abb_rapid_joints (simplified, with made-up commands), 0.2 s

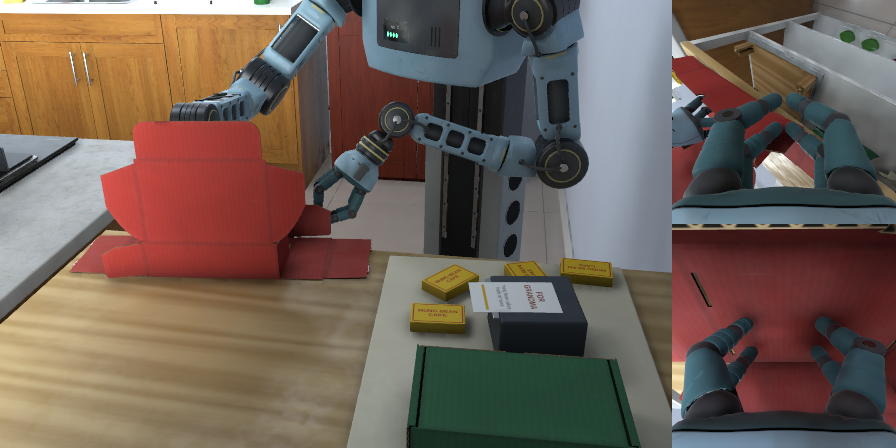R joints 44 11 -40 68 36 -87 -97, 579 -99 21, 16 12 -98, -62 78 0, 64, tips 18 -40 131, 19 40 131, -19 40 131, -19 -40 131. L joints -9 15 -52 125 -18 -71 9, 354 -23 30, 61 -30 -74, -48 60 -64, 3, tips 19 10 131, 19 -10 131, -19 -9 131, -19 9 131. Torso joints 756. Base. Camera 1214 876 616, -63 -64 -44, -70 72 -3
T_ROB_R: MoveAbsJ [44.5,11.0,-40.2,67.7,35.5,-86.9,-97.4], v10, fine, tool0;
T_ROB_R: g_MoveTo 64.0;
T_ROB_R: Set_thumb [18.4,-39.9,131.3];
T_ROB_R: Set_index [18.6,40.2,130.9];
T_ROB_R: Set_middle [-18.6,39.6,131.3];
T_ROB_R: Set_ring [-18.6,-39.7,131.3];
T_ROB_L: MoveAbsJ [-8.7,14.5,-52.3,125.1,-17.9,-70.6,9.3], v10, fine, tool0;
T_ROB_L: g_MoveTo 3.1;
T_ROB_L: Set_thumb [19.0,9.7,131.0];
T_ROB_L: Set_index [18.6,-9.6,130.6];
T_ROB_L: Set_middle [-18.6,-9.5,130.9];
T_ROB_L: Set_ring [-18.6,9.2,131.2];
Set_torso [755.9];
Set_base [0.0,0.0,0.0];

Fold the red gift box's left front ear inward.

T_ROB_R: MoveAbsJ [43.6,11.1,-40.3,67.0,35.4,-85.3,-97.9], v30, fine, tool0;
T_ROB_R: g_MoveTo 72.7;
T_ROB_R: Set_thumb [18.7,-41.7,131.2];
T_ROB_R: Set_index [18.6,46.9,131.1];
T_ROB_R: Set_ring [-18.6,-40.1,131.3];
T_ROB_L: MoveAbsJ [-8.4,17.8,-49.1,125.5,-14.1,-66.7,9.1], v100, fine, tool0;
T_ROB_L: g_MoveTo 3.6;
T_ROB_L: Set_index [18.6,-9.6,131.2];
T_ROB_L: Set_middle [-18.6,-9.6,130.8];
T_ROB_L: Set_ring [-18.6,9.5,131.3];
Set_torso [755.1];
